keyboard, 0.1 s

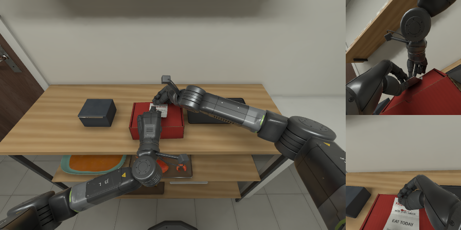R -72 456 498, -71 70 10, 12 -1 99, 0, tips 16 40 124, 24 49 125, 5 43 120, -10 41 61, -21 40 55. L -62 438 398, -3 54 84, 2 84 -54, 0, tips 15 -39 124, 25 -51 126, 6 -52 125, -10 -43 56, -22 -42 51. Base. Head 0 46. Camera 555, 0 74 68, 100 0 0

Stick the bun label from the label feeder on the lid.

R> a1 f1 w3 L> s2 thumb 0 1 0 middle 0 -1 0
